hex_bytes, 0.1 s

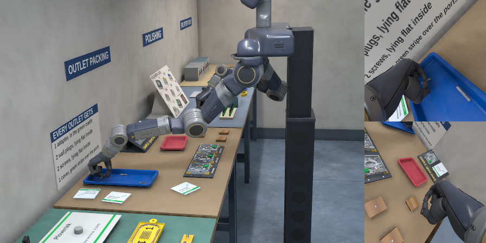R 88 630 2309, 0 100 0, -95 0 -31, 0, tips 17 39 106, 19 51 108, 6 43 69, -10 41 61, -21 40 55. L -370 748 1769, 0 100 0, 91 0 -40, 0, tips 18 -37 106, 19 -53 108, 6 -44 65, -10 -41 58, -21 -41 53. Base. Camera 756, -1 28 96, 100 4 0

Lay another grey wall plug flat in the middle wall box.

800800800800800800FFF8008008008008008008008008008008008008008008008047FF7C3800800800FFF800800800800800800800800800800800800800800800800800800
